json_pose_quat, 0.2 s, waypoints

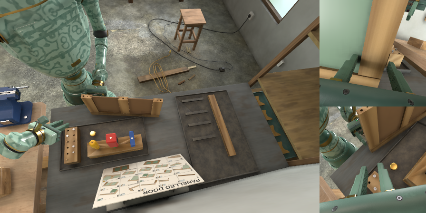R 389 -274 197, -12 68 -72, 98 21 3, 22. L 358 -101 75, 60 -80 0, -80 -60 1, 62. Base. Camera 823 -255 961, -18 40 -90, 79 61 11
{"right": {"position": [0.389, -0.274, 0.197], "rotation": [0.283, -0.579, -0.724, -0.247], "gripper": 0.022}, "left": {"position": [0.358, -0.101, 0.075], "rotation": [0.318, 0.635, -0.314, 0.630], "gripper": 0.062}, "base": [0.000, 0.000, 0.000]}

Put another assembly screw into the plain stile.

{"right": {"position": [0.408, -0.286, 0.175], "rotation": [0.210, -0.597, -0.753, -0.179]}, "left": {"position": [0.354, -0.097, 0.075]}}
